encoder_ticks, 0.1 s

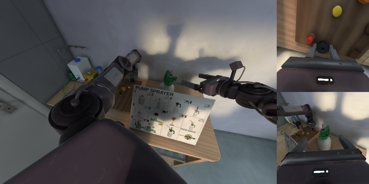R joints 107 28 -111 98 -6 10 -80, 554 146 320, 25 89 -38, 96 -27 0, 110. L joints 80 41 -129 14 -64 40 124, 530 624 25, 3 3 -100, -74 68 0, 42. Torso joints 758. Base. Head 48 48. Camera 109 62 627, 44 50 -75, 75 -67 0
3269,2368,785,3164,1982,2163,1141,110,2961,2518,578,2212,1324,2499,3457,42,758,0,0,2048,2597,2595

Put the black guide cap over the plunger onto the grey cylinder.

3269,2368,785,3163,1982,2163,1141,110,2960,2517,574,2211,1326,2503,3460,35,758,0,0,2048,2596,2595
